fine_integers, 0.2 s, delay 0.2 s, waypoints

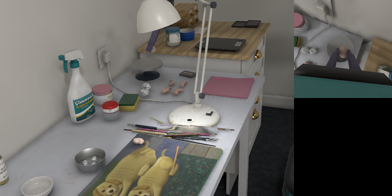R 896 200 137, 41 9 -91, 23 -97 0, 35. Camera 172 1659 656, 42 -80 -43, -90 -43 -8
89574,19956,13681,-30040,-3441,-6577,3536

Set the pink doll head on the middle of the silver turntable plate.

90868,21350,10618,-30028,-3521,-6574,3355
